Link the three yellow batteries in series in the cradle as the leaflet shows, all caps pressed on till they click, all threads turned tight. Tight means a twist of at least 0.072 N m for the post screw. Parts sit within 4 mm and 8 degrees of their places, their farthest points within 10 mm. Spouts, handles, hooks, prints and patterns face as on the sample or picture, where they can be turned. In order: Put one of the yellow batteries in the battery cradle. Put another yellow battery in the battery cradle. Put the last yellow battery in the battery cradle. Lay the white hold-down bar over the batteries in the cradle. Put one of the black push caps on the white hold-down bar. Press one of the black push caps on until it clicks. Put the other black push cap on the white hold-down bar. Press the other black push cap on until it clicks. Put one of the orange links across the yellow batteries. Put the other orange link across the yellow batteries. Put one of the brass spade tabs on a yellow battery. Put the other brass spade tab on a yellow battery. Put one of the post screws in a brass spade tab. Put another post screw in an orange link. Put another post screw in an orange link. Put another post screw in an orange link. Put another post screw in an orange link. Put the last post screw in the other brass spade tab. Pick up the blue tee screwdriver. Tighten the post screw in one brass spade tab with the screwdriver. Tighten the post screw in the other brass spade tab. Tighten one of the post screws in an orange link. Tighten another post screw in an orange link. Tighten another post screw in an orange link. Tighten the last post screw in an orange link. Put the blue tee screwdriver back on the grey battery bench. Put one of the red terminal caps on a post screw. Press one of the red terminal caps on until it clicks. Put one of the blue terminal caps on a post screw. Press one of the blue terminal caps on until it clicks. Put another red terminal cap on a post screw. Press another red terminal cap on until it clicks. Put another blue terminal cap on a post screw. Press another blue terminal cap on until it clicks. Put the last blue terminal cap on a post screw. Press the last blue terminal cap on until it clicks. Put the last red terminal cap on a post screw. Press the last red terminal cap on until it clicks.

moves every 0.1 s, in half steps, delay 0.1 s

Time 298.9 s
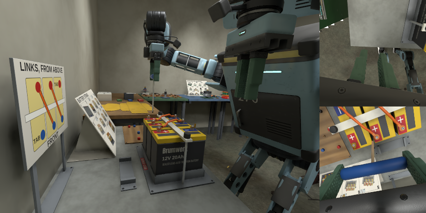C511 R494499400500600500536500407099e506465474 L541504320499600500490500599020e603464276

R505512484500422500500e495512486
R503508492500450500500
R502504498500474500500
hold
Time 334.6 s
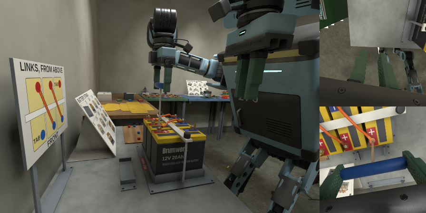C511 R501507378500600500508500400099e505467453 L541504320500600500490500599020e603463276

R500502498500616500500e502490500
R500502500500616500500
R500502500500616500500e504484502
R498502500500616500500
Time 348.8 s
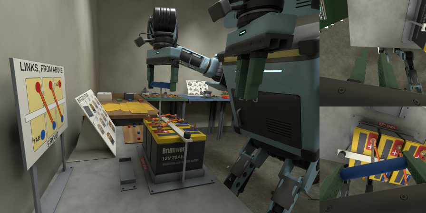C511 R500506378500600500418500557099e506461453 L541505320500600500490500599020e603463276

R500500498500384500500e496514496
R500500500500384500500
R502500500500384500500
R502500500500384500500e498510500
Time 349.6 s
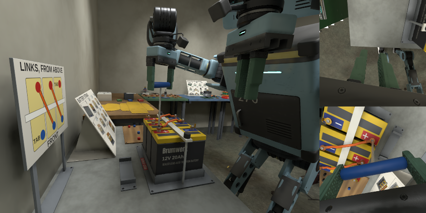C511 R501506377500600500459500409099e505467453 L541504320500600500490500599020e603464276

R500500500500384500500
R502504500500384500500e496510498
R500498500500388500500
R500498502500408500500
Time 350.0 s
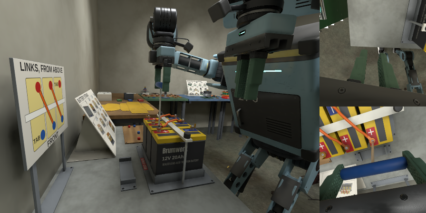C511 R501506377500600500544500410099e504469452 L541505320500600500490500599020e603463276

R500500500500434500500
R500506500500464500500
R500510500
R500508500500498500500
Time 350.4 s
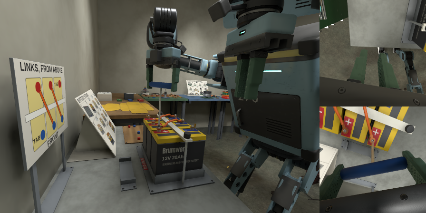C511 R501507378500600500576500436099e504471452 L541504320500600500490500599020e603463276

R500504500
hold
hold
R500504500500526500500
R500504500500554500500e502490506
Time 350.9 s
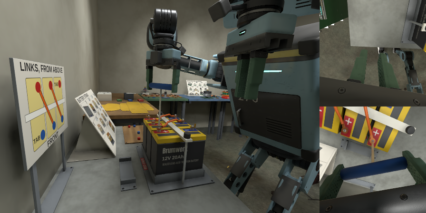C511 R501507378500600500575500434099e504471452 L541504320500600500490500599020e603463276

R500504500500582500500
R500504498500606500500
R500504498500614500500e500492502
R500504498500616500500
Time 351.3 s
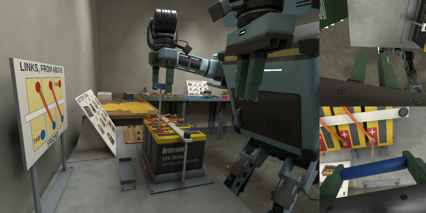C511 R501507378499600500518500402099e505469452 L541505320500600500490500599020e603463276

R498504500498616500500
R498504500498616500500e502490502
R498504498500618500500
R500504498500618500500e504484502
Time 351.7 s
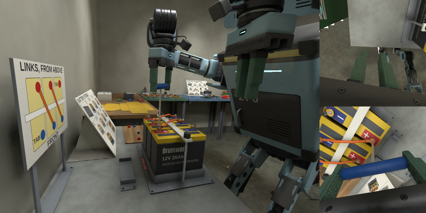C511 R501507378500600500436500423099e505467453 L541504320499600500490500599020e603463276

R500504500500614500500
R498504500498616500500
R498504500500616500500e504486504
R498504500500616500500
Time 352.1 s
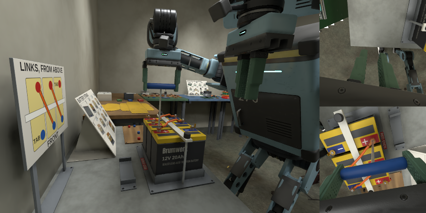C511 R501507378500600500400500500099e506464453 L541504320500600500490500599020e603464276

R500504500500616502500
R500504500500616502500e504484502
R498504500500616500500
R498504500500616500500
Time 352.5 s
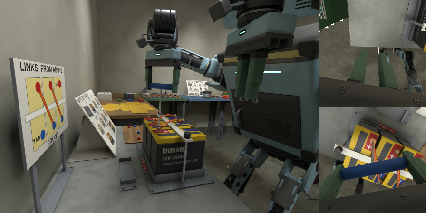C511 R501507378500600500436500577099e506461454 L541504320499600500490500599020e603463276

R500504500500614500500e506482504
R500504500500614500500
R500504500500616502500
R500504500500612502500e506482502
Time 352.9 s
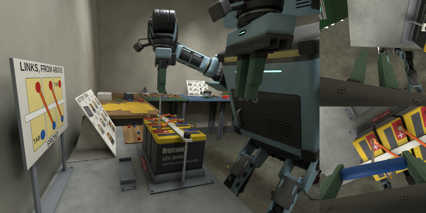C511 R501507378500600500518500598099e508457454 L541504320500600500490500599020e603463276

R500504500500592500500
R500504500500566500500
R500498500500538500500
R500492500500508500500
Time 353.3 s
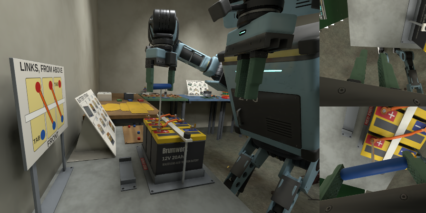C511 R501507378500600500572500570099e508455454 L541504320500600500490500599020e603463276

R500492500500476500500
R500496500500448500500e500502500
R498498500500418500500
R498498500500396500500
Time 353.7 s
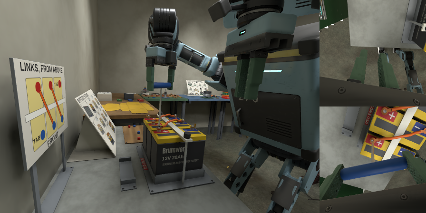C511 R501506378500600500551500586099e508456454 L541505320500600500490500599020e603464276

R500500500500386500500e494516500
R500500500500386500500
R500498498500384500500
R500500500500384500500e496512498
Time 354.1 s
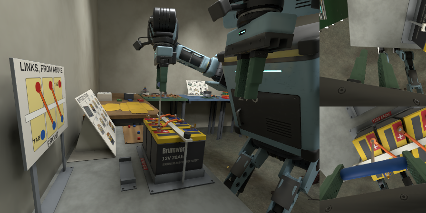C511 R500506378500600500469500595099e507460454 L541504320500600500490500599020e603463276

R500500500500384500500
R500498500500386500500
R500500498500386500500e496514496
R500500498500384500500
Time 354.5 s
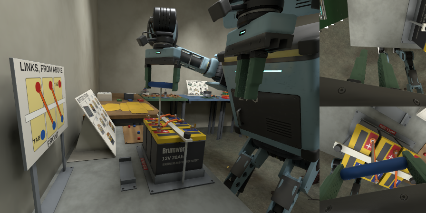C511 R500506378500600500407500537099e506463453 L541504320500600500490500599020e603463276

R502500500500384500500
R500500500500386500500e498510500
R500500500500386500500
R502500500500384500500
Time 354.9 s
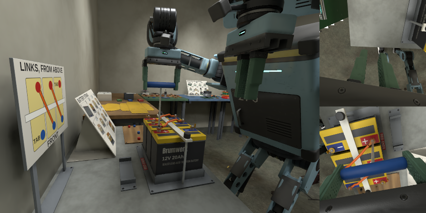C511 R500506377500600500412500453099e505466453 L541505320500600500490500599020e603464276

R502498500500382500500e498508498
R500500500500384500500
R500500500500386500500
R500502500500386500500e498510500
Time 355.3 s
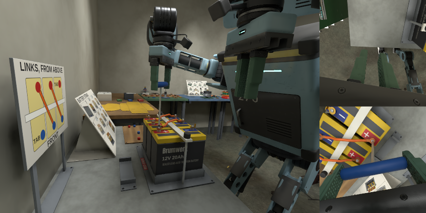C511 R501506377500600500480500402099e505469452 L541504320500600500490500599020e603463276

R500498500500384500500
R500498502500388500500
R500500500500408500500
R500502500500434500500e500500502
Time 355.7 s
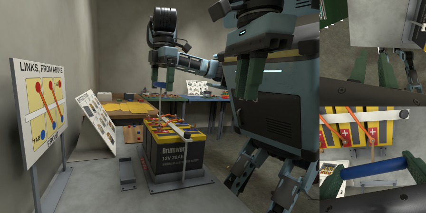C511 R501506378500600500560500420099e504471452 L541504320500600500490500599020e603463276

R500506500500462500500
R500510500
hold
R500504500
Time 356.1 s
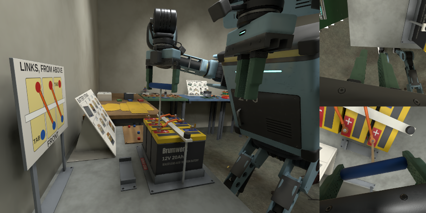C511 R501507378500600500577500436099e504471452 L541504320500600500490500599020e603463276

hold
hold
R500504500500526500500
R500504500500554500500
R500504500500584500500
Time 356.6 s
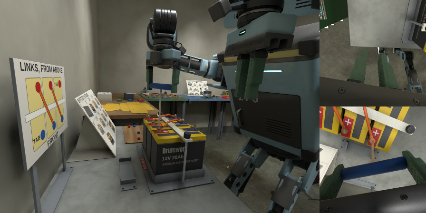C511 R501507378500600500568500427099e504471452 L541504320500600500490500599020e603463276

R500504500500606500500e502490506
R500504498500614500500
R500504498500616500500
R500504498500616500500e500492502
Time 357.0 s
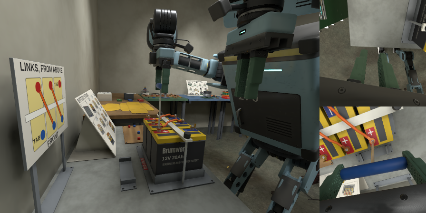C511 R501507377500600500497500400099e504469452 L541504320500600500490500599020e603463276

R498504500500616500500
R498504500498616500500e502492504
R498504500498616500500
R500504500500616500500e502490500
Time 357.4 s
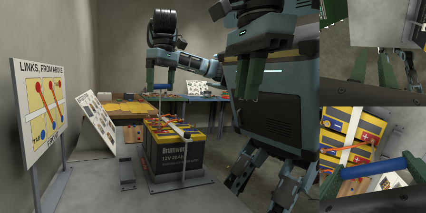C511 R501507378500600500421500438099e505467453 L541504320500600500490500599020e603463276

R498504498500618500500
R498504498500616500500e504482500
R498504500500616500500
R500504500500616502500
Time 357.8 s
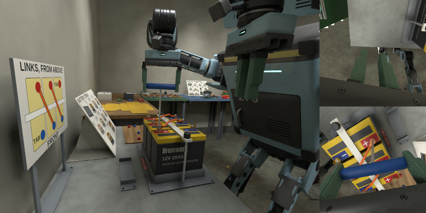C511 R500507377500600501402500522099e506464453 L541504320499600500490500599020e603463276

R500504500500616502500e504486504
R500504500500616500500
R498504502500614500500
R500504502500616500500e504486504
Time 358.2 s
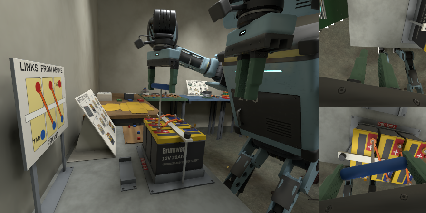C511 R501507378500600500454500589099e506461454 L541504320500600500490500599020e603463276

R500504502500616500500
R500504500500616500500e506482502
R500504500500612500500
R500504500502594500500
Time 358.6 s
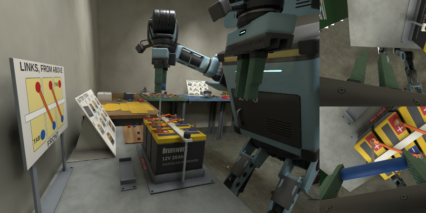C511 R500507378501600500538500592099e507457454 L541505320500600500490500599020e603463276

R500504500502568500500e506484498
R500498500500538500500
R500492500500508502500
R500492500500476502500
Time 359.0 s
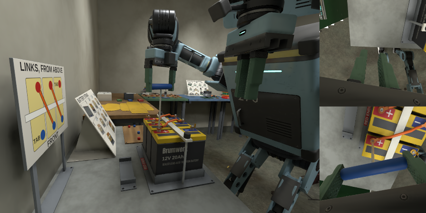C511 R500507378500600500573500568099e508455454 L541504320500600500490500599020e603463276

R500496500500448500500
R500500500500418498500
R498500500500396500500e494516498
R500498500500386500500
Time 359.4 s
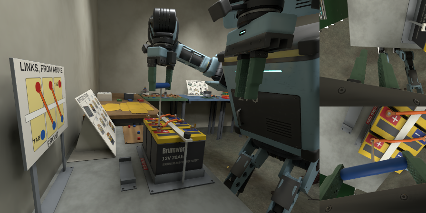C511 R501506378500600500533500594099e507458454 L541504320500600500490500599020e603463276

R500498500500386500500
R500500500500386500500e496512496
R500500498500384500500
R500498498500384500500
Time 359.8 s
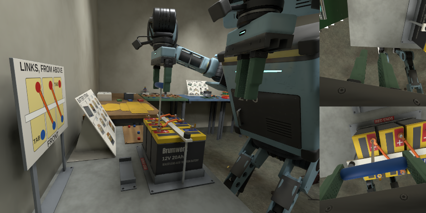C511 R500506378500600500449500586099e506461454 L541505320500600500490500599020e603464276

R500500500500384500500e496514498
R500500500500384500500
R500500500500386500500
R500500498500384500500e498508496
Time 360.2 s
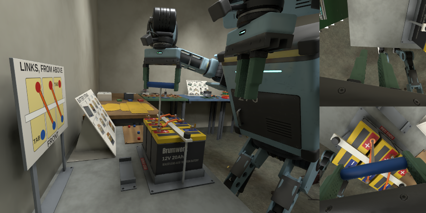C511 R501506378500600500401500516099e505465453 L541504320500600500490500599020e603463276

R500500498500384500500
R502500500500386500500
R502500500500384500500e498510500
R500498500500384500500
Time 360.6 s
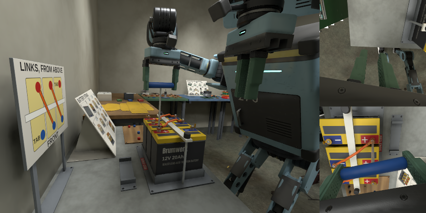C511 R501506377500600500424500435099e505467453 L541504320500600500490500599020e603463276

R500500500500384500500
R500502500500384500500e498512502
R500500500500384500500
R500498502500384500500
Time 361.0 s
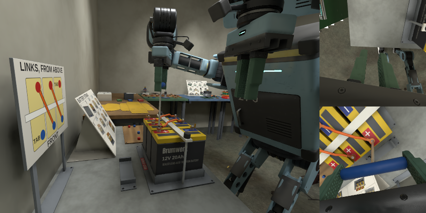C511 R501506377500600500502500400099e504470452 L541505320500600500490500599020e603463276

R502500502500388500500e498510500
R502500500500408500500
R500500500500434500500
R500504500498464500500
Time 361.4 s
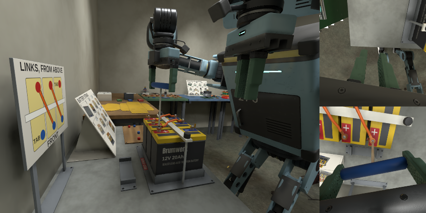C511 R501506378500600500570500428099e504472452 L541504320500600500490500599020e603464276

R500512500500488500500
R500508500500498500500
R500504500
hold
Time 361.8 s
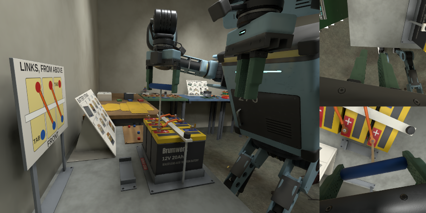C511 R501507378500600500577500436099e504473452 L541504320500600500490500599020e603464276

hold
R500504500500526500500e500496502
R500504500500554500500
R500504498500584500500e502490502
R500504498500606500500
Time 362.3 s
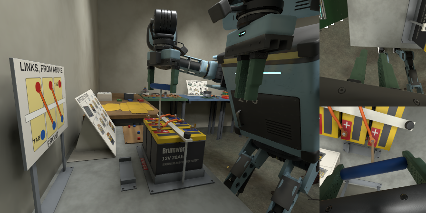C511 R501507378499600500557500418099e504471452 L541505320500600500490500599020e603464276

R498504498500614500500
R498504500498616500500e500496502
R500504500498616500500
R500504498500616500500e500490504
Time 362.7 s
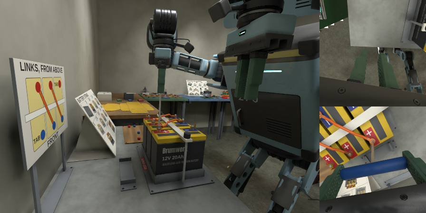C511 R501507378500600500475500403099e504470453 L541505320500600500490500599020e603464276

R498504498500616500500
R498504498500618500500e504488504
R498504500498618500500
R498504500498616500500e502490506
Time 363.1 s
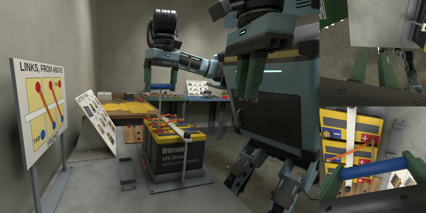C511 R501507377500600501410500457099e505467453 L541505320500600500490500599020e603464276

R498504500500616500500
R498504500500612500500e504484504
R500504500500586502500
R500500500500500500500
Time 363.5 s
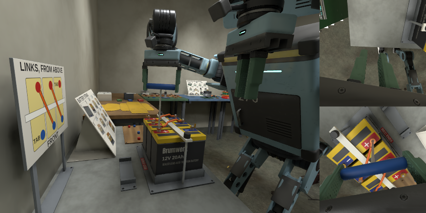C511 R501507378500600500407500538099e506464453 L541505320500600500490500599020e603464276

hold
hold
hold
hold
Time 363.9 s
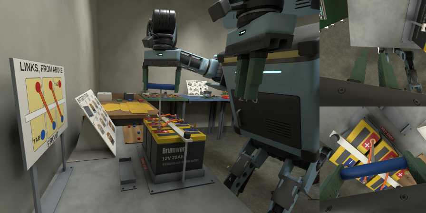C511 R501507378500600500405500530099e505465453 L541504320500600500490500599020e603464276

R500500500500504500500
R500502498500526500500
R500506498500548500500
R500506498500556500500
R500506498498554500500e502490502
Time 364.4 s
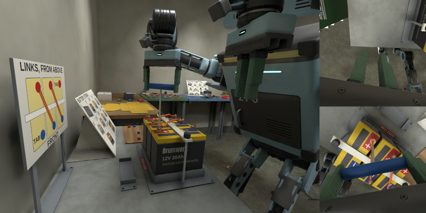C511 R501507377500600501414500552099e505464453 L541504320500600500490500599020e603464276

R500506498498534500500
hold
hold
hold
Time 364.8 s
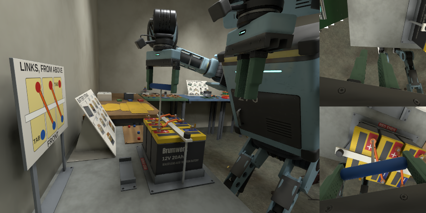C511 R501507377500600501426500567099e506463453 L541504320500600500490500599020e603464276

R500504498
R500500498498494500500
R498488498498476500500
R500476498498452500500
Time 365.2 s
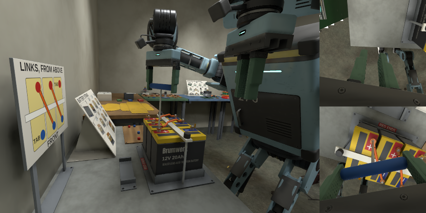C511 R500507377500600500421500562099e506463453 L541504320500600500490500599020e603464276

R502466502500426500500
R507466509500406500500
R517474519500398500500e499498512
R524486530500396500500e498498524
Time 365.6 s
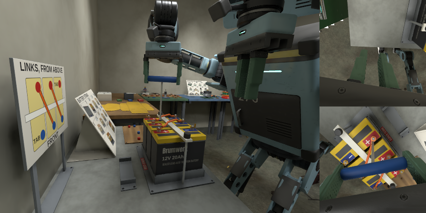C511 R502500379500600500400500500099e506463454 L541504320500600500490500599020e603464276

R530492534500396500500
R534496538500396500500e498506536
R535500540500394500500e502494538 L500502500
R538500539502396500500e502496536
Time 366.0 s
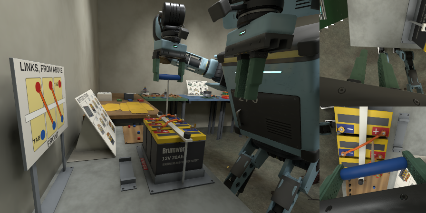C511 R509499387500600500430500429099e505463462 L541505320500600500490500599020e603464276

R536498538500396500500e500506534
R535500540500396500500e500510532
R535498540500396500500e504498532
R536500538502396500500e504498532
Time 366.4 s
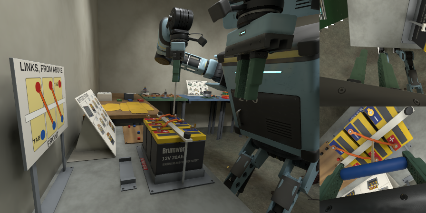C511 R517499396499600500501500400099e506464470 L541505320500600500490500599020e603464276

R536498538500396500500e502508528
R536500538500396498500e504504530
R532504536500398498500e508494531
R528508530500404500500e504504524
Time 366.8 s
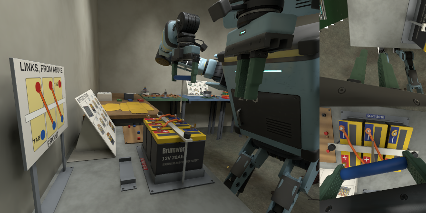C511 R525499404500600500571500430099e507464477 L541505320500600500490500599020e603464276

R519510521500426500500
R509508511500450500500
R504506504500474500500
hold
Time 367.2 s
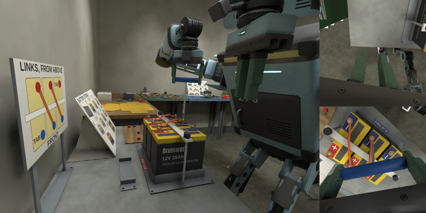C511 R528501407500600499593500465099e506467479 L541505320500600500490500599020e603464276

hold
hold
R500510502
R500518504
R500520502
